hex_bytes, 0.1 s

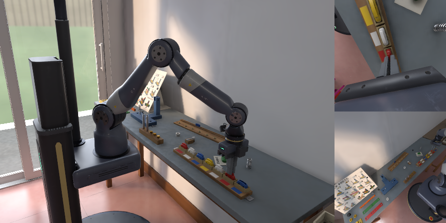R 247 512 832, 0 100 0, 84 0 55, 5. Base. Camera 570, 1 32 95, 100 -2 0

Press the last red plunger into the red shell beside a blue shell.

800804805800800800D75800800800
